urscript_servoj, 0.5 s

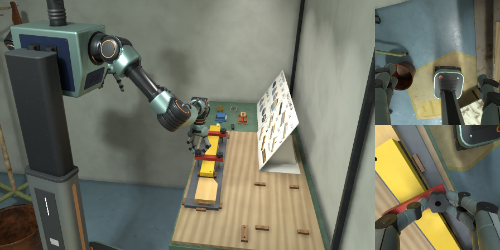R joints -17 50 101 48 -79 -72, 348 -463 116, 1 0 -100, 17 99 0, 25, tips 0 -22 145, 12 21 146, -12 19 146. L joints 38 -7 76 -6 -114 92, 594 182 268, 0 0 -100, 0 -100 0, 126, tips 0 75 145, 12 -74 147, -12 -74 147. Torso joints 881. Base. Camera -1015 -997 936, 83 36 -42, 40 -92 0
servoj([-0.3035, 0.8774, 1.7553, 0.8416, -1.3797, -1.2557]) # right
rq_move(204) # right
set_thumb([0.000, -0.022, 0.145]) # right
set_index([0.012, 0.021, 0.146]) # right
set_middle([-0.012, 0.019, 0.146]) # right
servoj([0.6680, -0.1289, 1.3209, -0.1108, -1.9883, 1.6038]) # left
rq_move(0) # left
set_thumb([0.000, 0.075, 0.145]) # left
set_index([0.012, -0.074, 0.147]) # left
set_middle([-0.012, -0.074, 0.147]) # left
set_torso([0.881])
set_base([0.000, 0.000, 0.0000])

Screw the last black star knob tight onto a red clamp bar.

servoj([-0.3100, 0.8764, 1.7607, 0.8340, -1.3805, -0.1293]) # right
rq_move(234) # right
set_thumb([0.000, -0.002, 0.137]) # right
set_index([0.012, 0.004, 0.140]) # right
set_middle([-0.012, 0.005, 0.141]) # right
set_base([0.000, 0.000, 0.0002])
